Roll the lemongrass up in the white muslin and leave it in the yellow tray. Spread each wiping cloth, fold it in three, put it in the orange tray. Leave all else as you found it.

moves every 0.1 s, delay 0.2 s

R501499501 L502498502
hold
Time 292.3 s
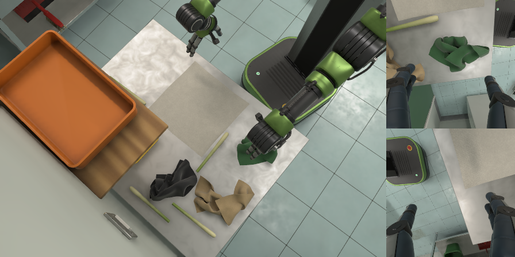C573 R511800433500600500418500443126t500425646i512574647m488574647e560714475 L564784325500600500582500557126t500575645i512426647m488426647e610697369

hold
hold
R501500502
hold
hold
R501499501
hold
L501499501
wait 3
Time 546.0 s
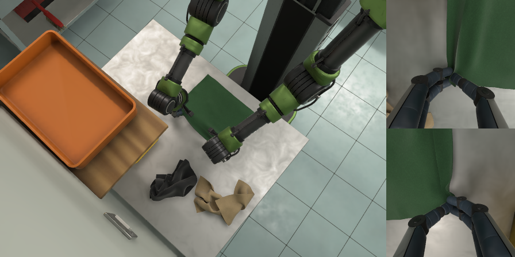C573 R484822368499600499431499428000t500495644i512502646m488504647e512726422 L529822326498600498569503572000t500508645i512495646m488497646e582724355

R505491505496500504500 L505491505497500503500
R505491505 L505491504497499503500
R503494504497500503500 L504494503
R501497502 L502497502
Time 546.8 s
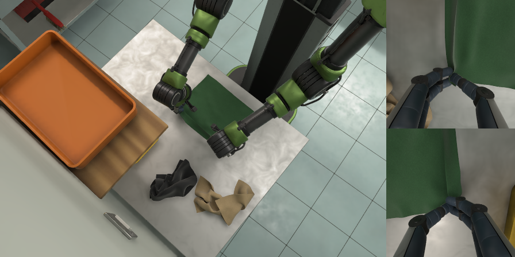C573 R485819370494600493431491428000t500496643i512500645m488504647e517728430 L531819328494600494568508573000t500508645i512495646m488497646e589727360

hold
hold
R501499501
R502499501 L501499501
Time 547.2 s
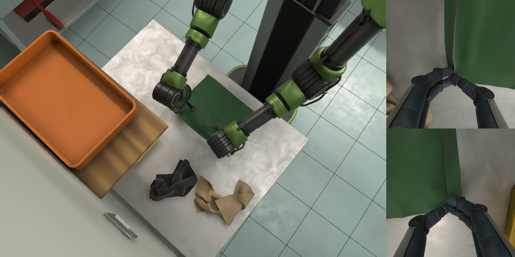C573 R485819370494600493431491428000t500496643i512500645m488504647e517728430 L531819328494600494568508572000t500508645i512495646m488497646e589727360

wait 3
Rt500517490i500488493m500483491
R501499501501500499500t500503496i500501498m500497496
R501499502t500483501i500517501m500516499
R501499502501500499500t500476503i500523502m500523500
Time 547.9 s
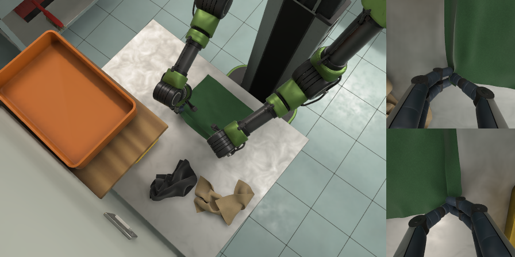C573 R486819370494600494431491428000t500496643i512500645m488504647e517728430 L531819328494600494568508572000t500508645i512495646m488497646e589727360

R501499502501500499500t500475503m500523501
R502498501501500499500t500485502i500517501m500515501
R502498501501500499500
R502498501501500499500t500498500m500502500
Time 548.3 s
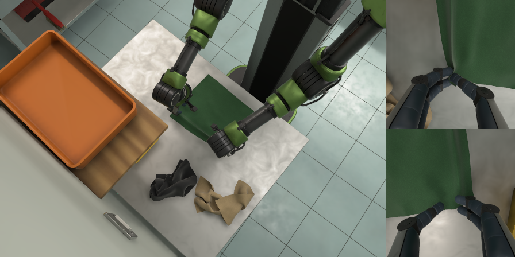C573 R486819371495600495431493428034t500473645i512521647m488525646e517728429 L531819328494600494568508572000t500508645i512495646m488497646e589727360

R502499501501500499500
R501499502501500499500
R501498502502500499500
hold
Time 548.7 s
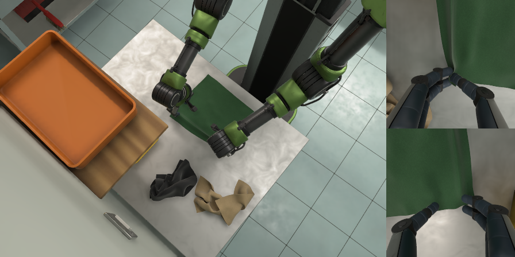C573 R487818371497600496431495428043t500469645i512529646m488529646e517728429 L531819328494600494568508572000t500508645i512495646m488497646e589727360

R502498501501500499500
R502498501501500499500
hold
R501499501501500499500
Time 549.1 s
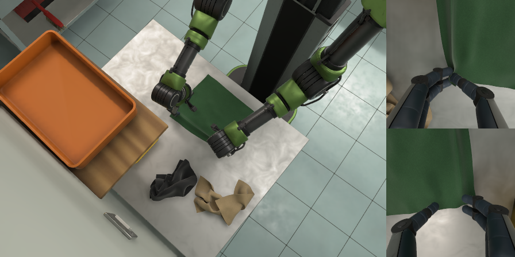C573 R487818371498600498431497428043t500469645i512529646m488529646e516728428 L531819328494600494568508572000t500508645i512495646m488497646e589727360

hold
hold
hold
R499500498
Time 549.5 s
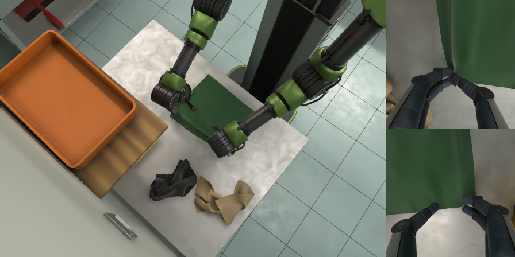C573 R487818372499600499431498428043t500469645i512529646m488529646e516728428 L531819328494600494568508572000t500508645i512495646m488497646e589727360

R498500494
R496501490
R495503487
R495505489
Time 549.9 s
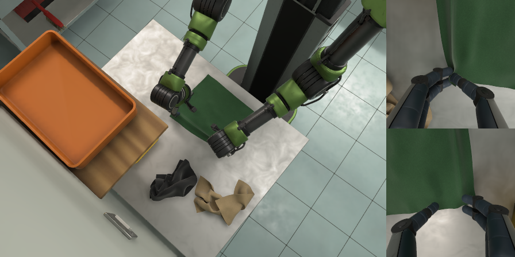C573 R486818370499600499431499428043t500469645i512529646m488529646e515727426 L531819328494600494568508572000t500508645i512495646m488497646e589727360

R496507492
R498508496
R499508499
R500507500
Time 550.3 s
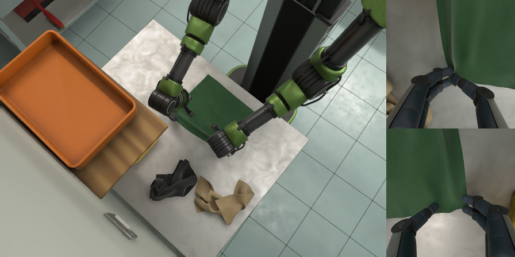C573 R485820367499600499431499428043t500469645i512529646m488529646e512725421 L531819328494600494568508572000t500508645i512495646m488497646e589727360

hold
R501502500
R501501501
hold
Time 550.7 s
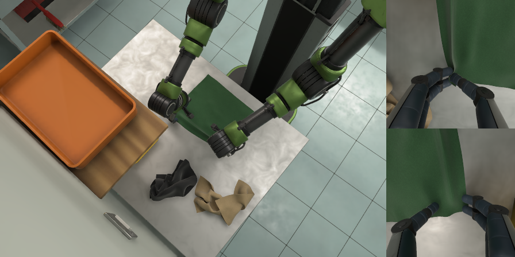C573 R484822366499600499431498428043t500469645i512529646m488529646e511725420 L531819328494600494568508572000t500508645i512495646m488497646e589727360

hold
R501501502t500504500i500496500m500496500
R502501503
R503501503t500504500i500496500m500496500
R503501503t500504500i500496500m500496500
R503501503t500504500i500496500m500496500
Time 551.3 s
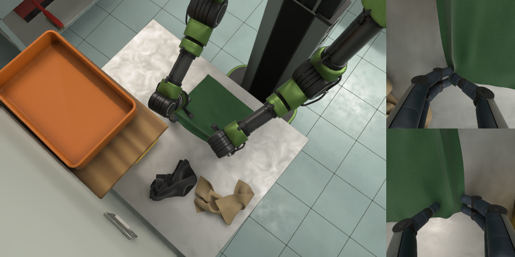C573 R485822367499600499431498428036t500472645i512526646m488526646e512725420 L531819328494600494568508572000t500508645i512495646m488497646e589727360

R503501504t500504500i500496500m500496500
R503501503t500504500i500496500m500496500
R503501503t500504501i500496501m500496501
R503501503t500504501i500496501m500496501
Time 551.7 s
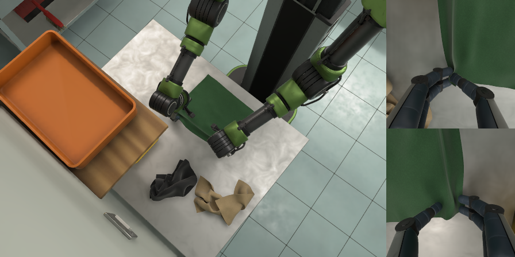C573 R485822367499600499431499428028t500477645i512521646m488521646e512725421 L531819328494600494568508572000t500508645i512495646m488497646e589727360

R503501504t500504500i500496500m500496500
R503501504t500506500i500495500m500495500
R503501503t500506500i500495500m500495500
R503501503t500505500i500495500m500495500
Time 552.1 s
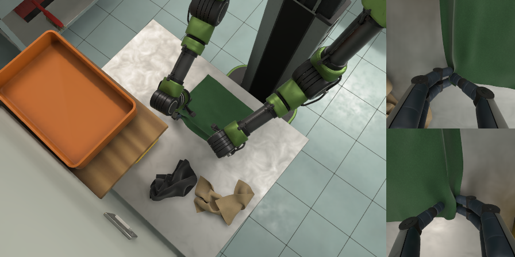C573 R486822368499600499431499428018t500481646i512517646m488516646e513726422 L531819328494600494568508572000t500508645i512495646m488497646e589727360

R503501503t500506500i500495500m500495500
R503501504t500506500i500495500m500495500
Rt500506500i500495500m500495500
Rt500506500i500495500m500494500
